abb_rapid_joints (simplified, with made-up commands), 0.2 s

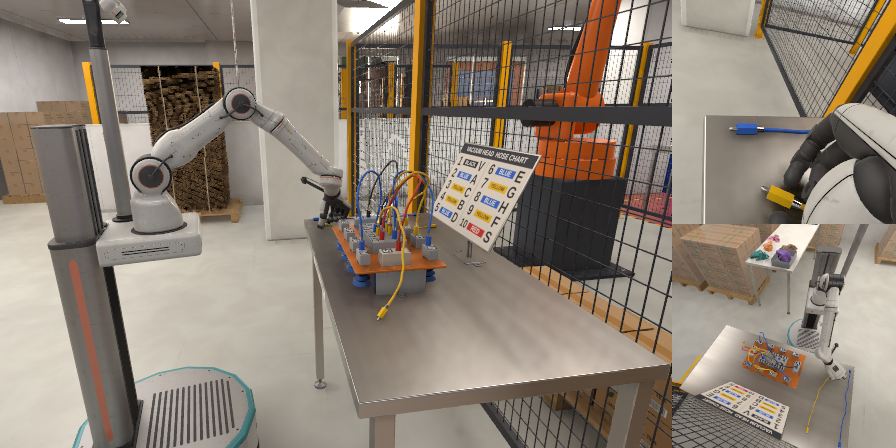R joints -2 48 88 -108 -50 109, 687 183 877, -21 19 -96, 68 73 0, 16, tips 24 40 154, 24 93 156, 9 62 105, -14 57 94, -30 55 85. Torso joints 588. Base. Camera 205 -1385 1368, 31 91 -28, 95 -32 -1
MoveAbsJ [-2.0,47.7,87.8,-107.5,-50.0,109.1], v10, fine, tool0;
g_MoveTo 16.4;
Set_thumb [24.0,39.9,154.2];
Set_index [24.2,93.5,156.0];
Set_middle [8.8,61.7,105.1];
Set_ring [-14.2,56.9,93.8];
Set_little [-30.3,55.5,84.5];
Set_torso [588.0];
Set_base [0.0,0.0,0.0];

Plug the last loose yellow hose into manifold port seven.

MoveAbsJ [-2.0,47.9,87.8,-107.4,-50.0,108.9], v10, fine, tool0;
g_MoveTo 10.6;
Set_thumb [23.9,43.9,154.2];
Set_index [24.2,89.5,156.0];
Set_middle [8.8,61.9,104.6];
Set_ring [-14.3,56.9,93.1];
Set_little [-29.9,55.4,84.3];
Set_base [0.0,0.1,0.0];
